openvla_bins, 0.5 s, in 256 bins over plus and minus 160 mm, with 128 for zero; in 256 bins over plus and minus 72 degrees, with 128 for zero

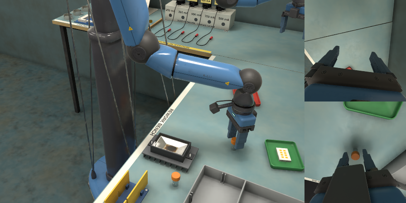R 274 126 996, -1 82 57, 23 55 -80, 45. L 620 -302 1327, 5 82 56, 65 40 -65, 94. Base. Camera 712, 0 -82 -57

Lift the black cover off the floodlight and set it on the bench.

98 109 109 125 144 129 231 128 128 128 128 128 128 255 128 128 128
